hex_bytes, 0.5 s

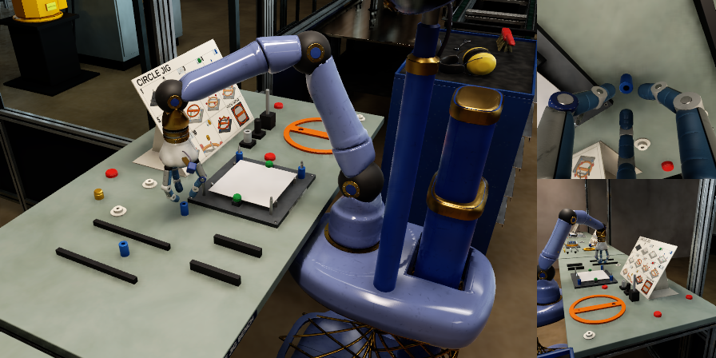R -209 680 1028, 0 100 0, -100 0 4, 32, tips 0 -24 147, 21 12 147, -21 12 147. Base. Camera 747, 0 53 85, 100 0 0

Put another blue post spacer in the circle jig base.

7FB7F89AA800800800C6F800800800800800800800800800800800800
